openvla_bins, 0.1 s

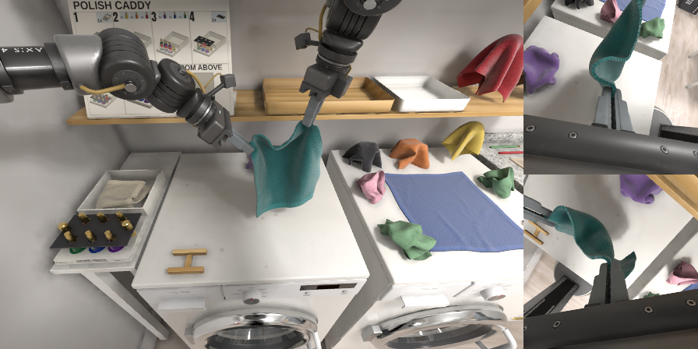R 108 -125 498, -19 66 73, 61 -50 62, 3. L -34 -65 530, 67 48 56, 18 63 -75, 3. Base. Head -3 41. Camera 557, 0 -75 -66

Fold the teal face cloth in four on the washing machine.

126 128 131 129 117 119 2 122 127 127 127 123 132 3 128 128 128 128 128
